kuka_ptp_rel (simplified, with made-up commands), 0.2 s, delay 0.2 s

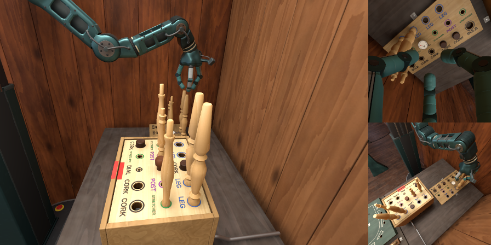R joints -6 41 76 12 -79 164, 638 82 334, -1 0 -100, -91 -41 1, 36, tips 0 -26 152, 23 13 152, -23 13 152. Torso joints 826. Base. Camera 486 -723 557, 16 88 -44, 99 -14 8

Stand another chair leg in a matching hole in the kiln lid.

PTP_REL {A1 -1.74, A2 0.87, A3 -6.25, A4 1.09, A5 5.23, A6 -1.67}
GRIP(35.3)
